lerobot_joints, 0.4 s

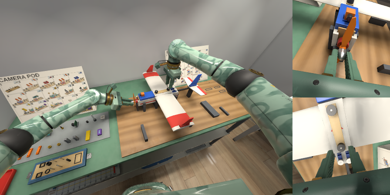R joints 88 27 -75 64 117 -118 -26, 608 -218 179, 0 0 -100, 98 17 0, 32. L joints 63 31 -73 76 128 -48 -53, 563 28 98, 15 -86 -49, -98 -18 0, 17. Torso joints 326. Base. Head -8 46. Camera 151 -11 563, 69 -10 -72, -14 -99 0
{"right_j1.pos": 87.9, "right_j2.pos": 27.0, "right_j3.pos": -74.8, "right_j4.pos": 63.5, "right_j5.pos": 117.1, "right_j6.pos": -117.8, "right_j7.pos": -25.6, "right_grip.pos": 29, "left_j1.pos": 63.5, "left_j2.pos": 31.0, "left_j3.pos": -72.7, "left_j4.pos": 76.1, "left_j5.pos": 128.4, "left_j6.pos": -47.8, "left_j7.pos": -53.5, "left_grip.pos": 15, "t1.pos": 326.2, "forward.pos": 0.0, "left.pos": 0.0, "turn_left.pos": 0.0, "pan.pos": -7.9, "tilt.pos": 46.1}

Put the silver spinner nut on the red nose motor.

{"right_j1.pos": 85.9, "right_j2.pos": 26.9, "right_j3.pos": -74.6, "right_j4.pos": 63.1, "right_j5.pos": 114.5, "right_j6.pos": -115.6, "right_j7.pos": -27.2, "right_grip.pos": 29, "left_j1.pos": 60.6, "left_j2.pos": 34.8, "left_j3.pos": -74.1, "left_j4.pos": 86.2, "left_j5.pos": 109.7, "left_j6.pos": -30.3, "left_j7.pos": -63.9, "left_grip.pos": 0, "t1.pos": 325.7, "forward.pos": 0.0, "left.pos": 0.2, "turn_left.pos": 0.0, "pan.pos": -7.9, "tilt.pos": 46.2}
